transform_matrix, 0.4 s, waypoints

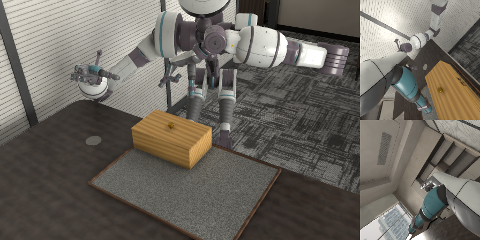R 706 -304 1149, 51 85 14, 75 -53 41, 119, tips 21 -14 152, 30 130 154, 6 130 155. L 587 -48 1051, 40 -21 -89, 35 93 -6, 85, tips 21 13 152, 21 -129 153, 9 -55 93. Camera 1836 263 1760, -81 -19 -55, -21 98 -4
right matrix: -0.419 0.748 0.515 0.706 0.101 -0.525 0.845 -0.304 0.902 0.406 0.144 1.149; gripper: 0.119; thumb: 0.021 -0.014 0.152; index: 0.030 0.130 0.154; middle: 0.006 0.130 0.155
left matrix: -0.844 0.355 0.402 0.587 0.294 0.933 -0.206 -0.048 -0.448 -0.056 -0.892 1.051; gripper: 0.085; thumb: 0.021 0.013 0.152; index: 0.021 -0.129 0.153; middle: 0.009 -0.055 0.093

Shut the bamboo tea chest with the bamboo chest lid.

done
